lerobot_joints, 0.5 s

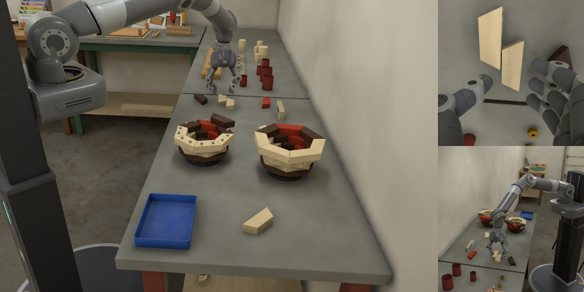R joints 12 70 41 60 -65 75 -131, 770 86 66, 0 0 -100, -73 68 0, 52, tips 0 -39 175, 30 36 178, 0 36 178, -30 36 178. Torso joints 865. Base. Camera -254 -986 610, 60 63 -49, 74 -67 3
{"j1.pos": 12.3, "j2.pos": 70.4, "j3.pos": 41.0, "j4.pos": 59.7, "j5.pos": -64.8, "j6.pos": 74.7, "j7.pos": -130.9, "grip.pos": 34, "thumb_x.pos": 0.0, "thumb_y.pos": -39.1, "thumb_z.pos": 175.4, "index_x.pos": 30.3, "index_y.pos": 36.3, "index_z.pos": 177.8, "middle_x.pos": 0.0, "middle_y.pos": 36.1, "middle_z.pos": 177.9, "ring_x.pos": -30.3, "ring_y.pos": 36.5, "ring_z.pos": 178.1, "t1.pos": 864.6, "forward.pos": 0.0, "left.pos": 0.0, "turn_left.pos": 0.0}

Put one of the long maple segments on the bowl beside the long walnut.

{"j1.pos": 11.6, "j2.pos": 73.8, "j3.pos": 39.9, "j4.pos": 58.4, "j5.pos": -64.8, "j6.pos": 71.8, "j7.pos": -129.9, "grip.pos": 25, "thumb_x.pos": 0.0, "thumb_y.pos": -32.1, "thumb_z.pos": 175.4, "index_x.pos": 30.3, "index_y.pos": 28.6, "index_z.pos": 177.8, "middle_x.pos": 0.0, "middle_y.pos": 27.9, "middle_z.pos": 177.8, "ring_x.pos": -30.3, "ring_y.pos": 27.1, "ring_z.pos": 178.1, "t1.pos": 864.7, "forward.pos": 0.0, "left.pos": 0.0, "turn_left.pos": 0.0}
